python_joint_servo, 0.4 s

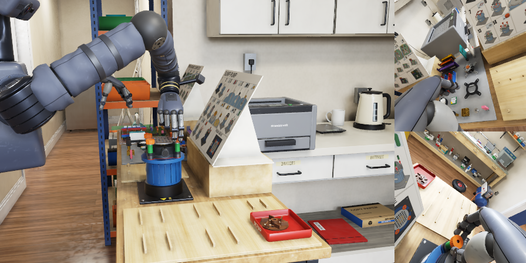R joints 122 8 -128 83 122 -105 172, 499 -133 193, -1 -3 -100, -42 -90 4, 18, tips 14 30 124, 23 64 125, 6 63 125, -10 43 56, -22 42 51. L joints 65 71 -41 126 70 -91 47, 472 306 240, 0 0 -100, -100 0 0, 96, tips 15 12 123, 21 -106 124, 4 -106 125, -13 -107 122, -28 -104 102. Torso joints 636. Base. Camera -62 -1149 446, 52 83 -20, 85 -53 -1
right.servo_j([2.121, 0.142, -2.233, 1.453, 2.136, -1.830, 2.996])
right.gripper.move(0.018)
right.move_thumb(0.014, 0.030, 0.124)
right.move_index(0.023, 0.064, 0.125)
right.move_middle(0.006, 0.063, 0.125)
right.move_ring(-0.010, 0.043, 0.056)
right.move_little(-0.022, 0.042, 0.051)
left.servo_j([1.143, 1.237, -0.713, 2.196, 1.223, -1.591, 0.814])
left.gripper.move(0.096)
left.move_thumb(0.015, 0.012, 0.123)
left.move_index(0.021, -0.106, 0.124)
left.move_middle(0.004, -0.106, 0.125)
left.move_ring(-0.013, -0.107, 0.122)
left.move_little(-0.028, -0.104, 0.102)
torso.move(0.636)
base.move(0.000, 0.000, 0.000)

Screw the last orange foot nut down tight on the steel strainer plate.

right.servo_j([2.119, 0.135, -2.242, 1.434, 2.156, -1.833, 3.006])
right.gripper.move(0.003)
right.move_thumb(0.016, 0.036, 0.122)
right.move_index(0.023, 0.061, 0.124)
right.move_middle(0.006, 0.060, 0.124)
right.move_ring(-0.011, 0.042, 0.056)
left.servo_j([1.142, 1.237, -0.714, 2.196, 1.222, -1.590, 0.814])
